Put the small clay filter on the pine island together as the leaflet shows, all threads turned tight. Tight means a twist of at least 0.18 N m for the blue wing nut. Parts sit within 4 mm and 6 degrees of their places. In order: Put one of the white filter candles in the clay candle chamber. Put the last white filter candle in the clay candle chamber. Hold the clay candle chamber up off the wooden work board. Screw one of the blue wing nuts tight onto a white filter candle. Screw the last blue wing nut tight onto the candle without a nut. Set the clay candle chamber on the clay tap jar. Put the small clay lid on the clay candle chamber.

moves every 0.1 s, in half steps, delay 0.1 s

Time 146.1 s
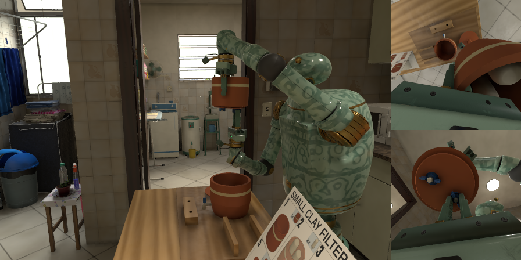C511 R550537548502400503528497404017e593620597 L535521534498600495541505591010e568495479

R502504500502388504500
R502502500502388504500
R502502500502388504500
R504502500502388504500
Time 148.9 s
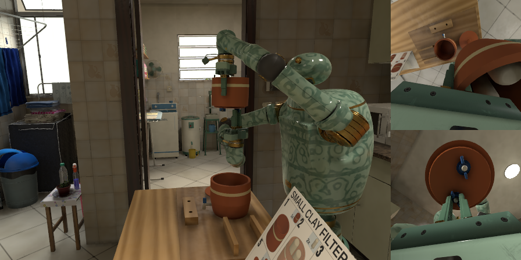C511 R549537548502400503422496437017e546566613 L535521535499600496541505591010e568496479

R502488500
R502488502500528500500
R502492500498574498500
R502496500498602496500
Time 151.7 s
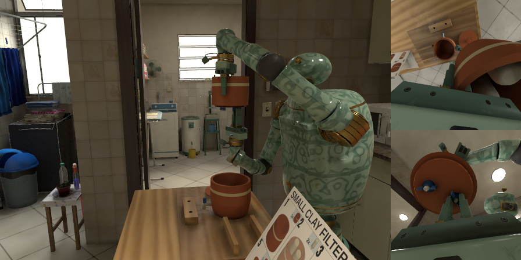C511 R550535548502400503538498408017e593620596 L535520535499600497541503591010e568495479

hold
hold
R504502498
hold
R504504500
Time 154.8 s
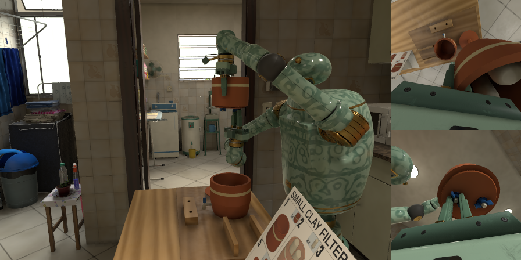C511 R550537548502400503428501570017e555584618 L535521535499600495541504591010e568495479

R502502500502390504500
R502502500502390502500
R502504500504388504500
R502504500504388504500
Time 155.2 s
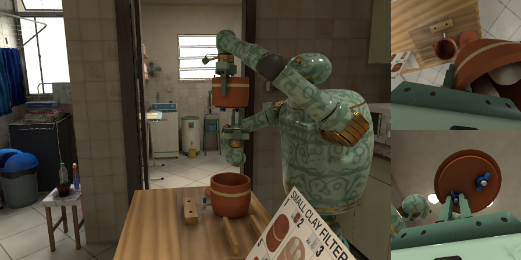C511 R550537548502400504400498494017e550575616 L535521534499600495541505591010e568495479

R502504500502418502500
R504502500502464500500
R504502500502490500500
hold
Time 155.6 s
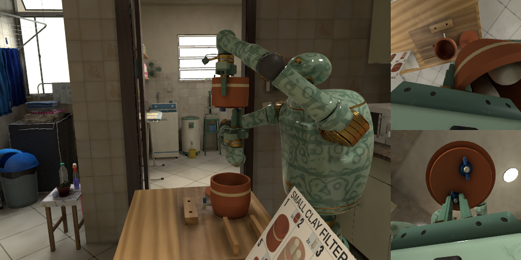C511 R549537548502400504419497442017e547568614 L535521534499600496541504591010e568495479

hold
R504504500502482502500
R504504500502458502500
R504504500502458502500
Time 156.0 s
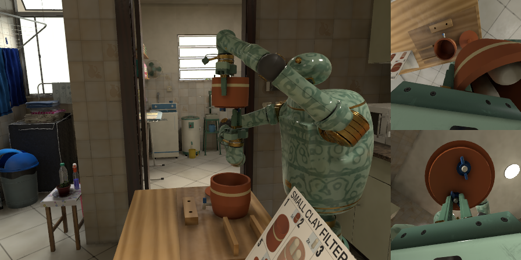C511 R550537548502400503425496434017e546568614 L536521535499600496541504591010e568496479

R502504500500478500500
R502504500500492500500
hold
R504498500500500500500
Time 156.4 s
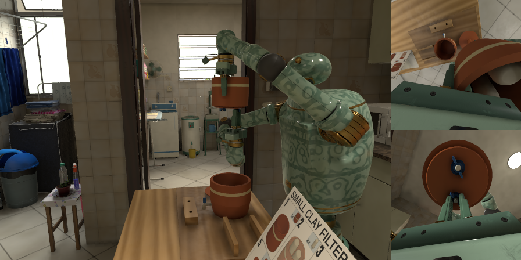C511 R549537548502400504434496425017e546566614 L535521534499600496540504591010e568496479

hold
hold
R502502500
hold
R504498500
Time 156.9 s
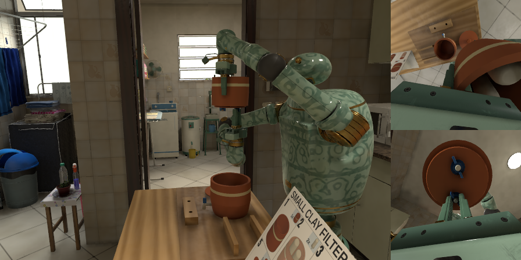C511 R549536548501400503434496425017e546566614 L535520534499600496541504591010e568495479

hold
hold
hold
R502498500500500500500
hold
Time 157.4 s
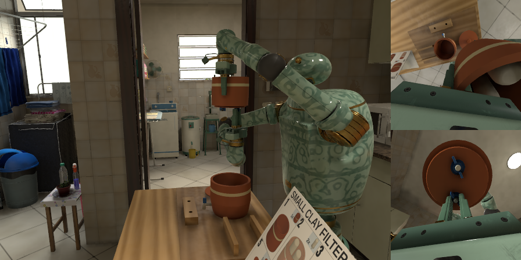C511 R549536548501400503434497425017e546565614 L535520535499600496541504591010e568495479

hold
hold
hold
R504500498500500500519
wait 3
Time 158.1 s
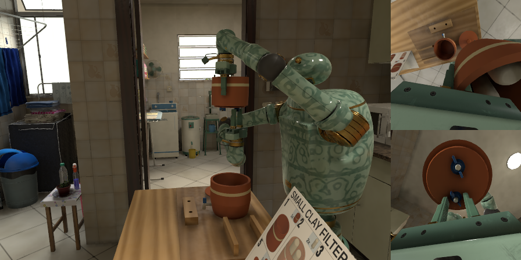C511 R550536548501400503434497425036e546565614 L535520534499600496541504591010e568495479

R502508500500498502500
R502532498500496502500
R514548503499504508500
R533548513498520520500
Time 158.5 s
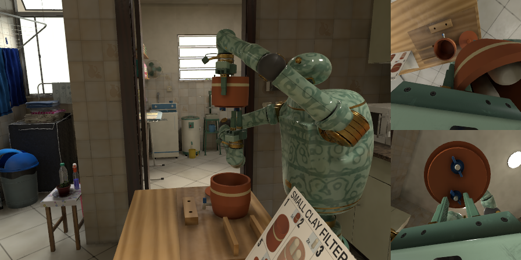C511 R549540548502400503435496424036e546568613 L535520534499600496541504591010e568495479

R554542521495536532503
R572536527488548543500
R578532528483554549500
R576532528479554550500
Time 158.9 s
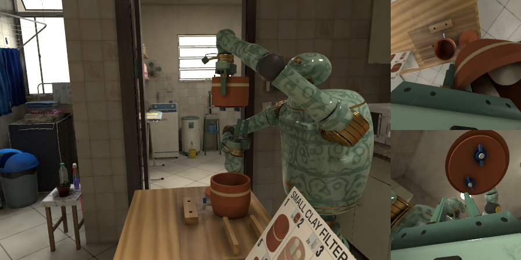C511 R560549552525403505421477443039e552579618 L535520535499600496541504591010e568495479

R573536529475554550500
R567538531471552549500
R561540530469548551500
R555544530465546551500
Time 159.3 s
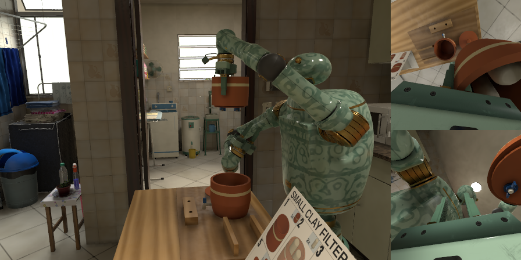C511 R575557559560420503421441484039e560584625 L535520534499600496541504591010e568495479

R547546529461544550500 L502496496508506497500
R540548526457540552500 L496508483508516497500
R530550523455536552500 L491520473506524497500
R522550522455534552500e515482532 L487530467507530495500
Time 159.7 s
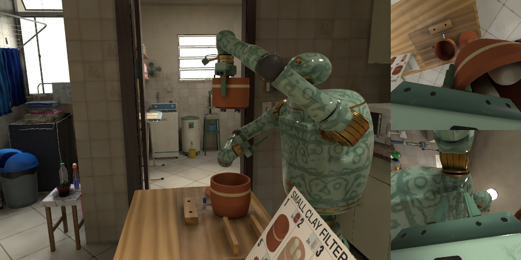C511 R585568565585448498451417528039e566585632 L535522533499600497546503588010e567497476

R514552523453530552500e513474533 L489536467509534495500
R504552520451526553500 L493540467509534495500
R496552516451524553500 L495542467507532495500
R489552513451520553500 L495546467507532493500
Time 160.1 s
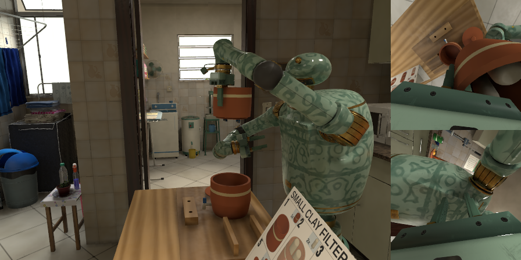C511 R588580570598482488494424564039e570581640 L531532525497600498567504574010e562503465

R479552510450516555500 L497548470507532493500
R470552503452514556500 L497552470505532492500
R462552496452510558500 L499554470505534492500
R455552491452506560500 L499558470505534492500
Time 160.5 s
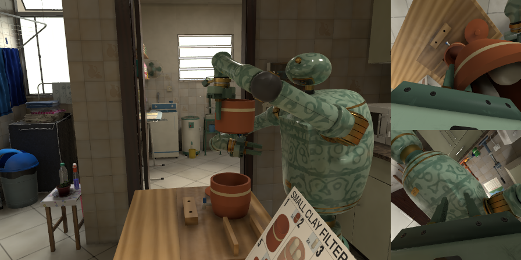C511 R583592572595515474530458586039e573576645 L529546518496600499584504554010e558512455

R447550487452504560500 L499560470505532492500e487546469
R439548482454502560500e504496504 L499562470503532492500e491546471
R434544477456500562500 L499562472503532492500e494536475
R428540473457498564500 L499564472503532490500e497542474
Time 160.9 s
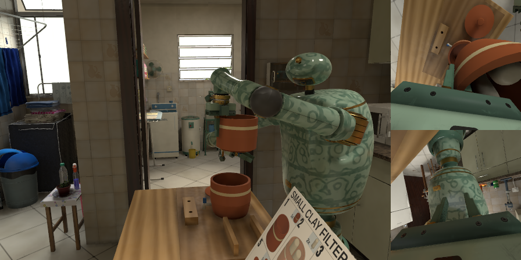C511 R571603569580544460541509591039e574575647 L527561511495600500595505530010e556522445

R423536470459498564500 L499558474503530490500e496542480
R419530466463496565500 L500544480503522492500
R417526464465494567500 L503526488501514492500
R413520463467492567500 L505504494
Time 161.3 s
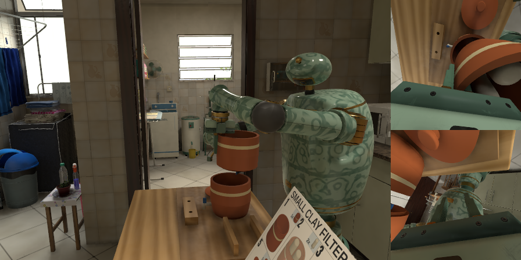C511 R554611562555562445523552582039e573576646 L526576505495600502600505508010e556532438

R421514464472494560500
R437508470479496548500
R458504478487498533500 L506488501499500490500
R483500490494500516500 L506488501497500490500
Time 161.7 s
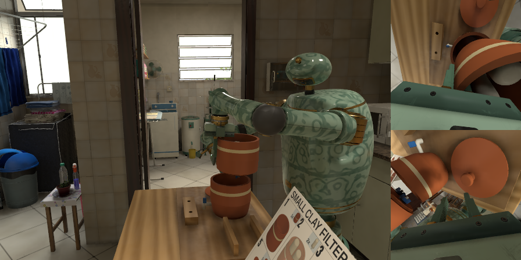C511 R536615555529568433491572569039e572579643 L525578505496600502600504505010e556533438

hold
hold
R504498498500500500500 L506492501499500492500
hold
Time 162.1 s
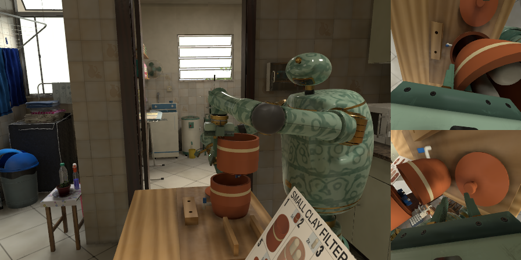C511 R534615554525568431486573567039e572580642 L526578505497600501600503505010e556532439

L506490501499500492500
R502498500
L500492502
L489500509499500492500
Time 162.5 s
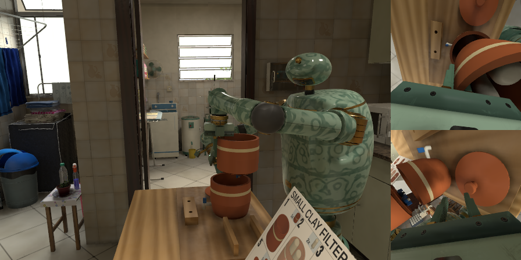C511 R534615554525568431485573567039e572580642 L526578505498600500600502505010e556532439

L481508512
L479512514499498494500
L485516511
L495516506
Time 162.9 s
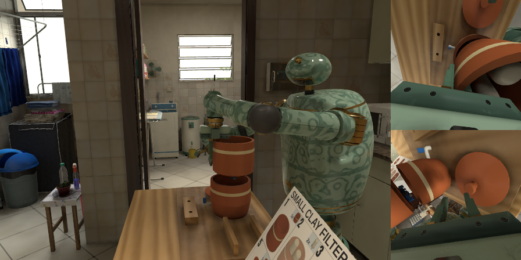C511 R534615554525568431486573567039e572580642 L521582507498600499600502505010e554533443

L504514500
L506510499
L506504501
L506496501
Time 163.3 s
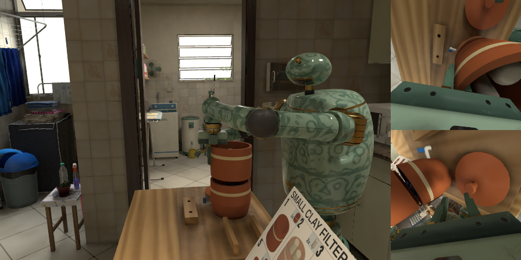C511 R534615553525568431486573567039e572580642 L520587508497600499600503506010e553536444

hold
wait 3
L506490499
hold
hold
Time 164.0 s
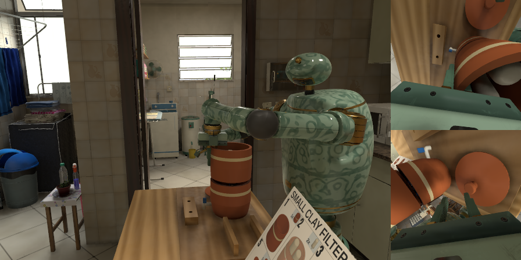C511 R534615554525568431486573567039e572580642 L520588508497600499600503506010e553537444

hold
L506492501
L506496501499502492500
L506500501
L506502501
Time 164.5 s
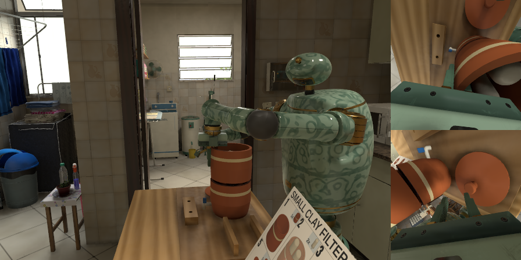C511 R534615553525568431486573567039e572580642 L520589508498600498600502505010e553537444

L506502501501500492500
L504500498
L504500498
L504502500
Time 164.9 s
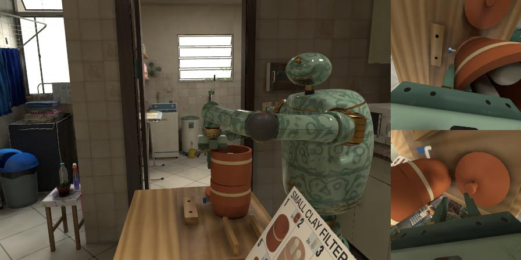C511 R534615553525568431486573567039e572580642 L520591508499600499600501505010e553539444

L502490500501500492500
L504488500497500494500
hold
hold
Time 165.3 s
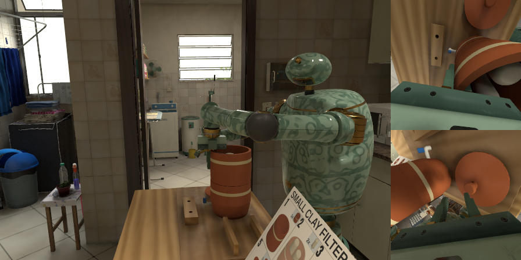C511 R534615553525568431486573567039e572580642 L519591508499600499600501505010e553539444

hold
hold
L506490499501500494524
L506498499498500504500
L506500499
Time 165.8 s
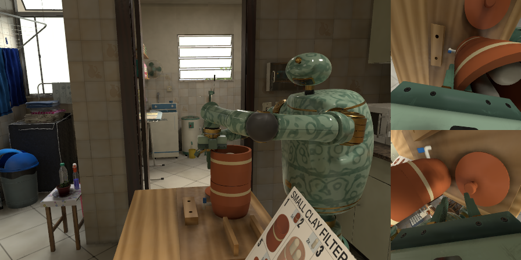C511 R534615554525568431486573567039e572580642 L519591508499600500600501505015e553539444

hold
R500500500500500500509
R500492502499496510500 L502488500500500498500
R501480506495488526508 L504468500
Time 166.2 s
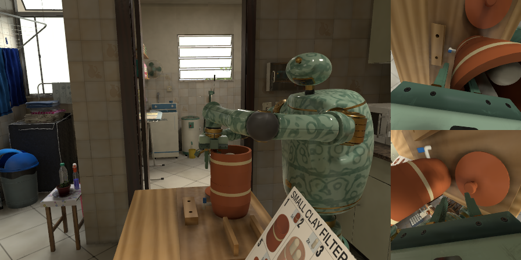C511 R534615554525568431486573567048e572580642 L520591508497600498600503505034e553538444

R501474510494482538500 L504450502
R503478512494480542504 L502442502
R503486514496478544500 L502440500
R505494513497478546500 L502440500
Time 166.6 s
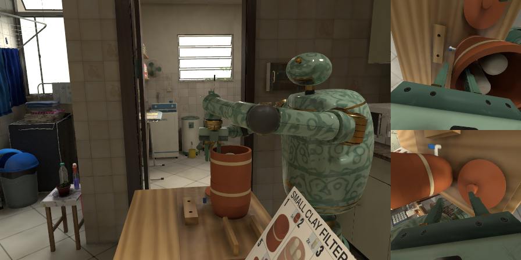C511 R534611555515571431460568561060e575577646 L520582508497600498600503505034e554532445

R505502513497478546500 L500436500
R505510513497478546500 L500434498502500502505
R507512513499478546500 L491432489507504509500
R507512513501476546500 L478432478514510517500
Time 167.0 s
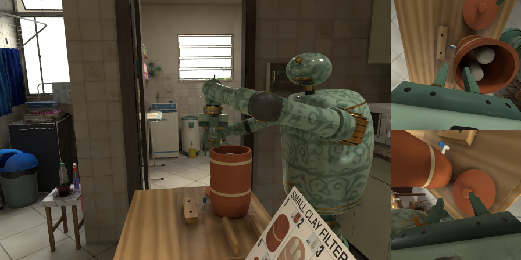C511 R535611558501572431429549550060e581574651 L520568508497600499600503504039e556524445

R507508513503476547500 L465446470520514522500
R505506513506478545500 L453466469522516522500e513520451
R503504512506480541500 L445482470520516524500e510534457
R503502510504482537500 L438490472520514526500
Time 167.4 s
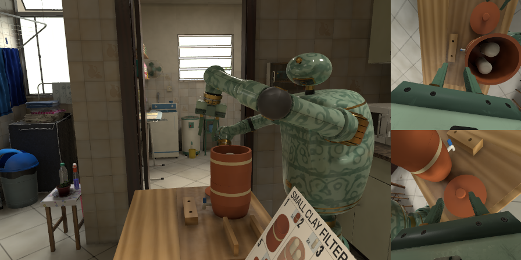C511 R536614561487572432409519537060e587572656 L513556502483597514598518496039e559523436

R505498507503488526500 L438490472519514528500
R504500502 L439490470517514528500
L435482469517512528500
L434474471517512528500
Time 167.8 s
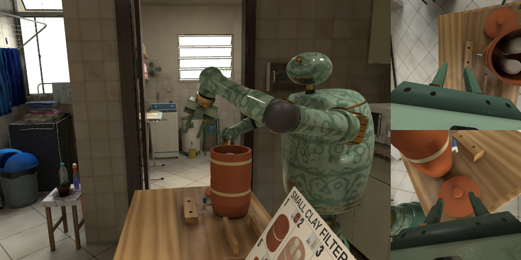C511 R536614563480571432404499528060e591569658 L499554496466589531592539490039e562530428

L442472476516510526500
L456474482512508521500
L471482487507506513500
L488492495
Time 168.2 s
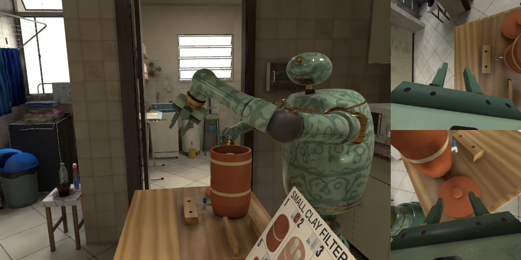C511 R536614563480571432404500529060e591569658 L486548490453577543582556489039e563535425

L500496500500500502500
hold
hold
L500500500
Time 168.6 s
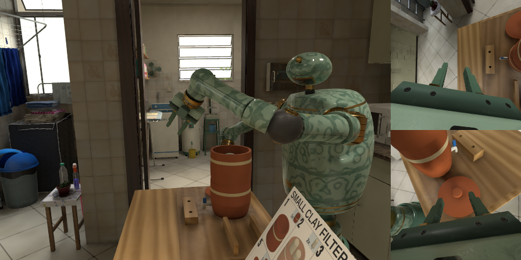C511 R536614563480571432404500529060e591569658 L484548490452575545580558489039e563536425

hold
R500500502
hold
hold
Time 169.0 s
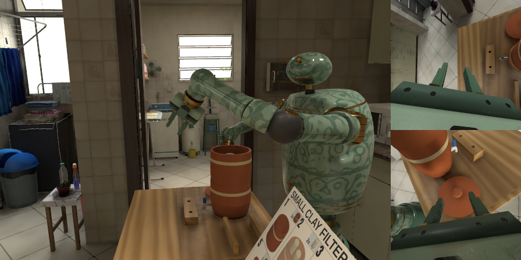C511 R536614563480571432404500529060e591569658 L484548490452575545580558489039e563536425

R500502498
R499518492
R496534483
R494542475
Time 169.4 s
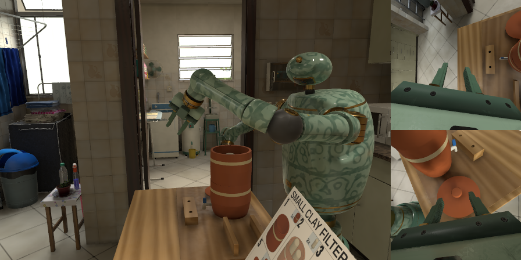C511 R536616562480571432404500529060e590570657 L484548490452575545580558489039e563536425

R493544471
R491540469
R493532471
R494526475
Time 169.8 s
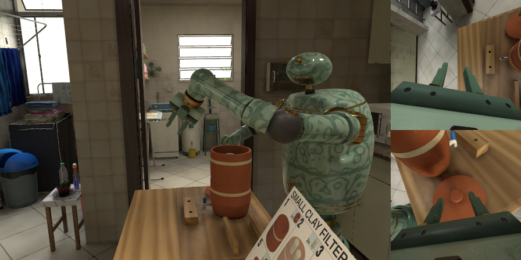C511 R534625556480571432404500529060e587579652 L484548490452575544580558489039e563536425

R494522479
R497512488
hold
hold
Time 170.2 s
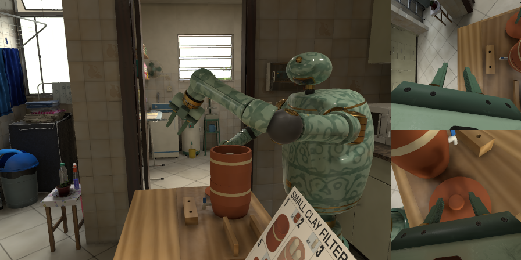C511 R533630552480571432404500529060e585583648 L484548490452575544580558489039e563536425

R502498500500500500460
R500500500500500500460
R500500500500500500460
R500500500500500500490
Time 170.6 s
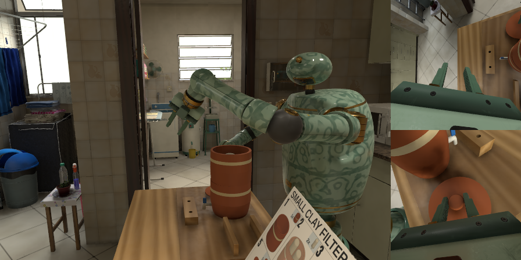C511 R533630552480571432404500529035e585583648 L484548490452575545580558489039e563536425

R500500500500500500490
R500500500500500500490
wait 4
R500476500
R500450500500498500500
R498422504500496502500
R497402512500494500500
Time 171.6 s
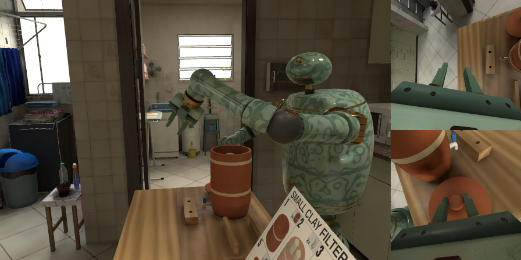C511 R533623552481571432404500528035e584581649 L484548490452575545581558489039e563536425

R494392516500492500500
R492388515500490500500
R494388516500490500500
R497388512500490502500
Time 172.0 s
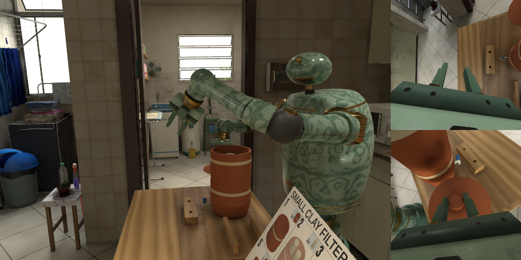C511 R531600555485572432402500522035e581572652 L484548490452575545580558489039e563536425

R503388506500488502500
R510386499500484500500
R519388488500482500500
R526392478498482500500
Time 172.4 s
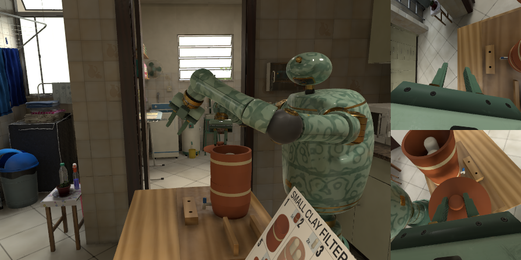C511 R533576556492572432401500511035e575563652 L484548490452575544580558489039e563536425

R534402459498480500500
R536416441498476500500
R532446421496478500500
R525478408496480502500
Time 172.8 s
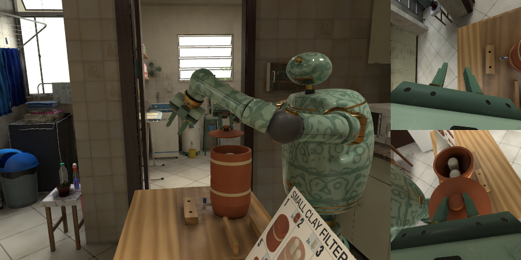C511 R540558546504572431400500495035e563556643 L484548490452575544580558489039e563536425

R518498421496486502500
R511504447498492500500
R507504475
hold
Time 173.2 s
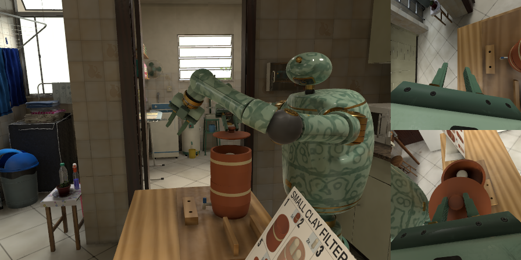C511 R543558531510571431401500486035e552557630 L484548490452575544581558489039e563536425

R500498500498500500500
hold
R500496498
R498496482
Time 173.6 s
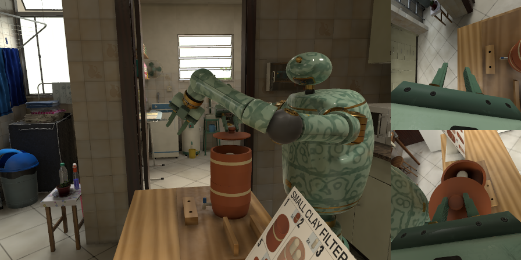C511 R543558531510571430401500486035e552557629 L484548490452575545580558489039e563536425

R496498461
R494498443
R490498435
R491502433
